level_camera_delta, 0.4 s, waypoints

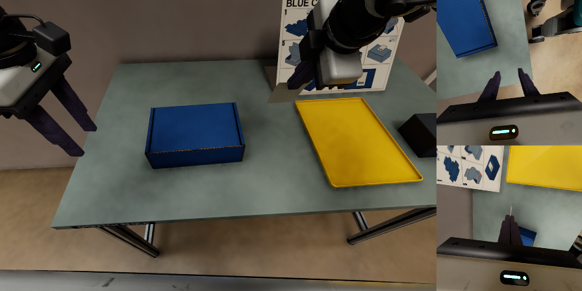R 172 284 383, -4 87 49, 8 50 -86, 0. L -264 305 242, 0 100 0, -4 0 -100, 50. Base. Head 2 54. Camera 497, 0 81 59, 100 0 0

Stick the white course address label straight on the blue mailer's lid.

R335501513504499501499 L500500500500500500500 B500500500 E500499
